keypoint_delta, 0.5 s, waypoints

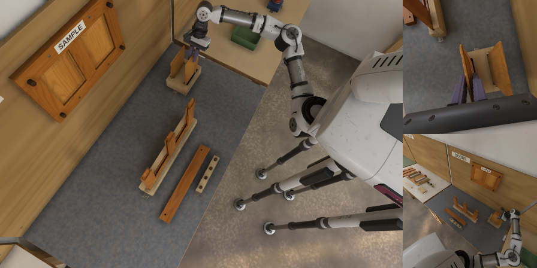R 44 941 768, -16 94 -31, -88 0 47, 14. Base. Camera 1143, 9 92 37, 100 -9 0

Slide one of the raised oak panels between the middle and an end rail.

R462403441487501506511501494 B500500500
